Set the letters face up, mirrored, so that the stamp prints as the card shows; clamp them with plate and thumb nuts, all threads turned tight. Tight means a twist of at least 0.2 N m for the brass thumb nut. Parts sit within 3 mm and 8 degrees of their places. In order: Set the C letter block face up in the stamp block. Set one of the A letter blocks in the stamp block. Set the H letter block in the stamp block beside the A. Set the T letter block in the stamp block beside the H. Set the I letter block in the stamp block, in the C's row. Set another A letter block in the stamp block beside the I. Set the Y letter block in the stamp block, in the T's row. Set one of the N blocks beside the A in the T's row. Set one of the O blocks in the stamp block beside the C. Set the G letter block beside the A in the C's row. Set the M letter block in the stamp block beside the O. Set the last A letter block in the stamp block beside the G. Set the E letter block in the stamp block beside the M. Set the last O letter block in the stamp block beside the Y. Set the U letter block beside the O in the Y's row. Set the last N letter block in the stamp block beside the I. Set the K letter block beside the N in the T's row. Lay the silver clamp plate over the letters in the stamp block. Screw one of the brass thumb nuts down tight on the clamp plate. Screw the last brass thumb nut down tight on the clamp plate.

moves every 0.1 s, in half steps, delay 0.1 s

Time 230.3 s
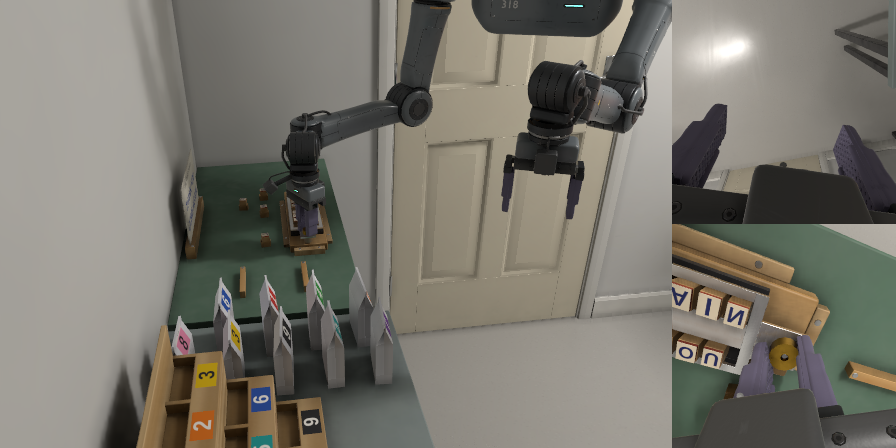C529 R479681566500600500552500415024e544619616 L585623477500600500405500530094e639598543

R500500500500618500500
R501500498500618500500
R501500498500618500500
R501500498500618500500
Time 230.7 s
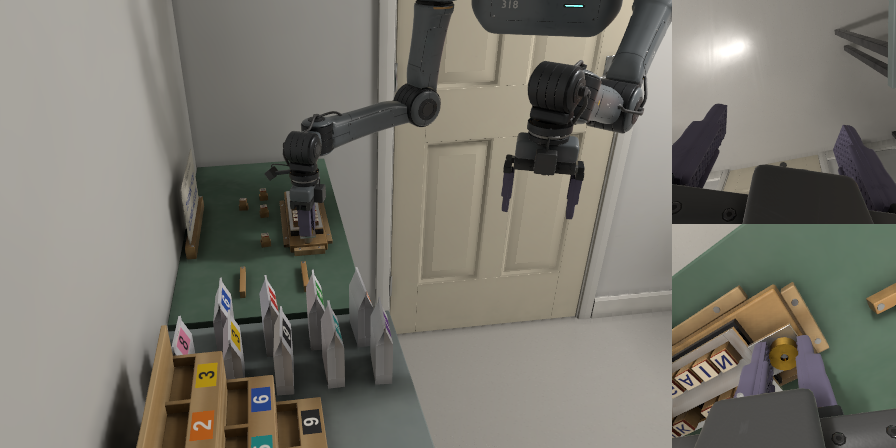C529 R479681566500600500466500406024e549619617 L585623477500600500405500530094e639598543

R501500498500618500500
R501500498500618500500
R501500498500618500500
R501500498500616500500
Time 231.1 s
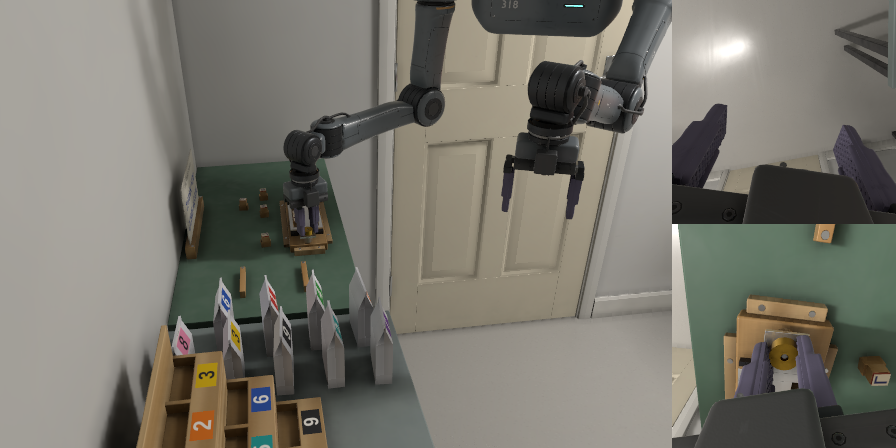C529 R479681566500600500405500467024e552620619 L585623477500600500405500530094e639598543

R501500498500616500500
R500500497500618500500
R500500497500618500500
R500500497500618500500
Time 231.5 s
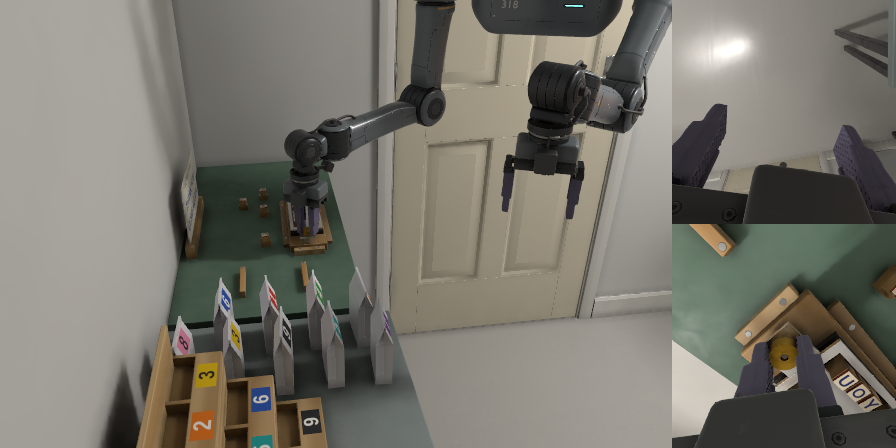C529 R480681566500600500415500553024e553620619 L585623477500600500405500530094e639598543

R500500497500618500500
R498500499500618500500
R498500499500618500500e482496480
R498500499500618500500
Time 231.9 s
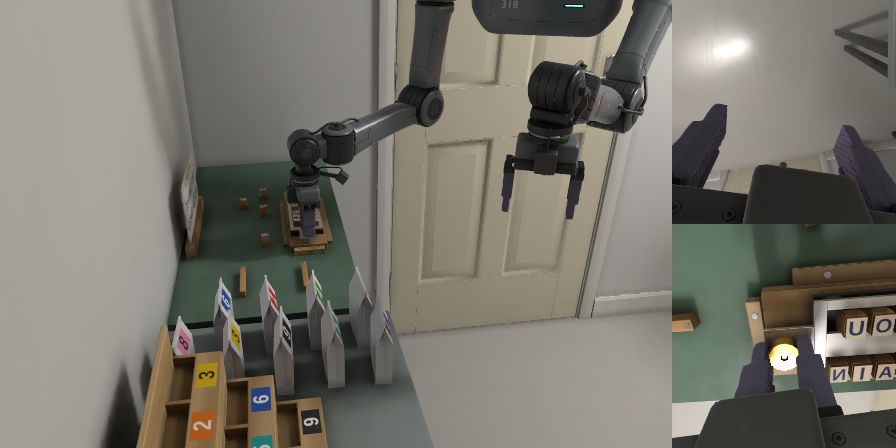C529 R480681566500600500488500599024e551620617 L585623477500600500405500530094e639598543

R498500499500618500500
R498500499500618500500
R498500499500618500500
R498500499500618500500e489494477
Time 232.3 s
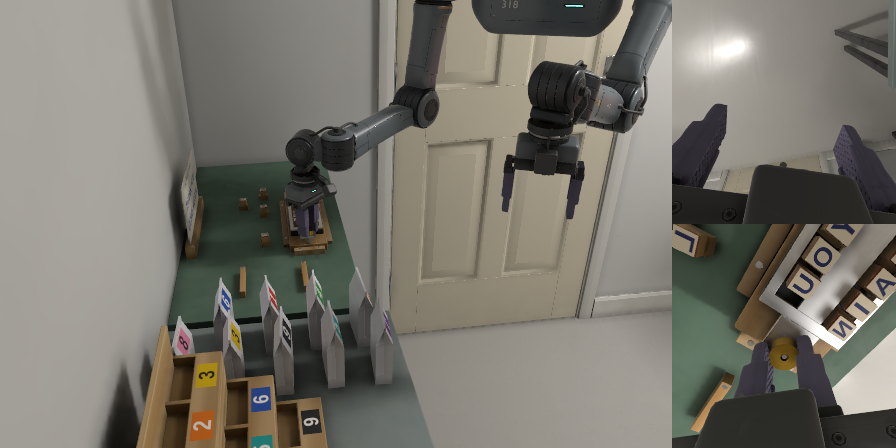C529 R480681566500600500562500579024e548619612 L585623477500600500405500530094e639598543

R498500499500618500500e495498494
R500500500500618500500e498500499
R500500500500618500500e500500500
R500500500500618500500e498498499
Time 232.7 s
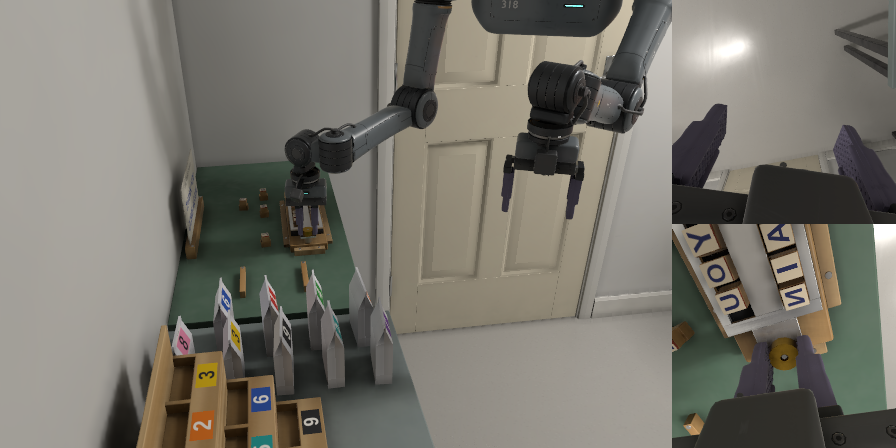C529 R480682566500600500600500501024e547618609 L585623477500600500405500530094e639598543

R500500500500616500500e500500500
R500500500500614500500e500500500
R500500500500606500500e498500499
R500500500500588500510e500500500
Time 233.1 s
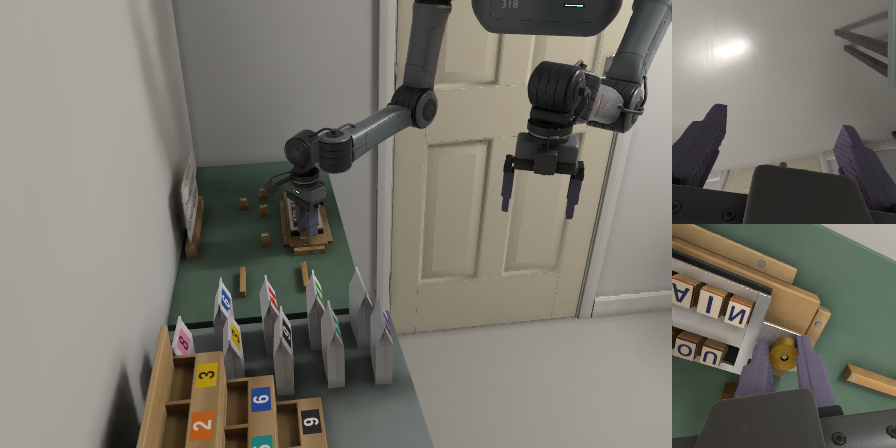C529 R479682566500600500556500417024e546618609 L585623477500600500405500530094e639598543

R500500500500552500500
hold
hold
R500500500500500500500
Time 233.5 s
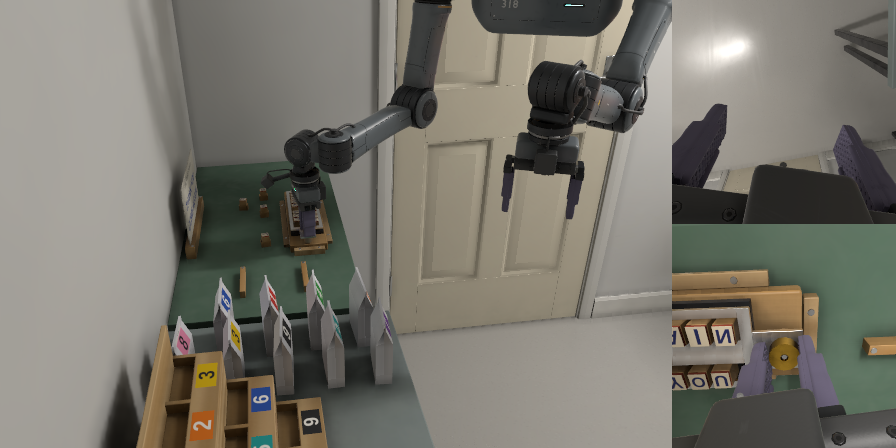C529 R479682566500600500527500404033e546618609 L585623477500600500405500530094e639598543

R500500500
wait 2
R500500500500458500500
R500500500500414500500
R502500501500394500500
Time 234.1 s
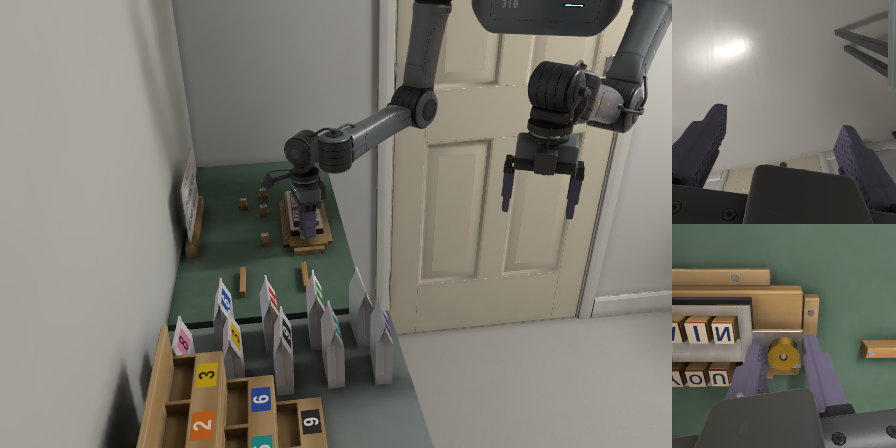C529 R479682566500600500531500405034e547618610 L585623477500600500405500530094e639598543

R500500500498390499500
R500500500498388499500
R500500500500388500500
R500500500500390500500
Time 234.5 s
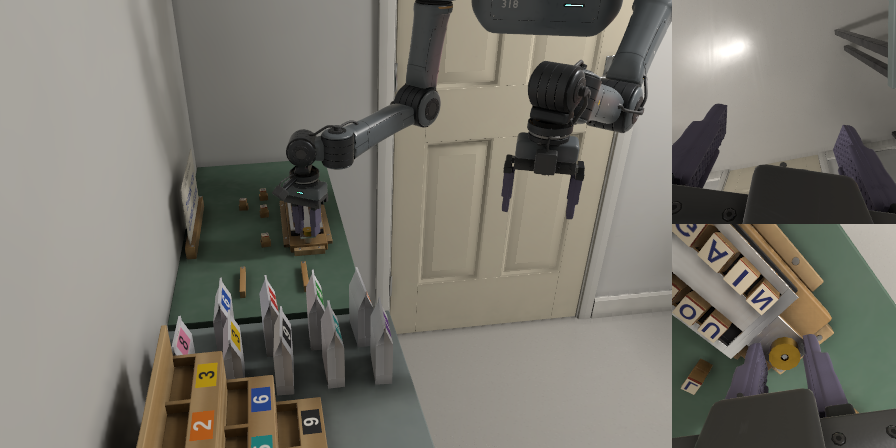C529 R479682566500600500594500467034e549619615 L585623477500600500405500530094e639598543

R500500500498388499500
R500500500497388500500
R500500500499388502500
R500500500500388500500
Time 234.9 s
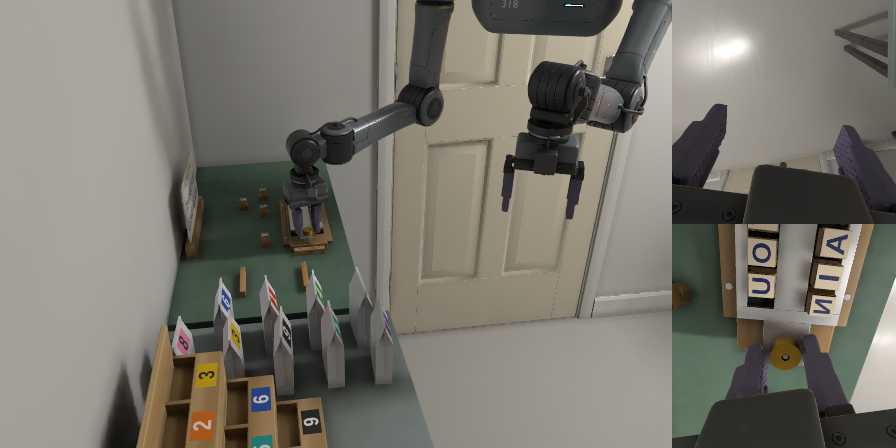C529 R479682566500600500587500549034e552619618 L585623477500600500405500530094e639598543

R500500500500390500500
R500500500500390500500
R500500500500388500500
R498500499500388500500
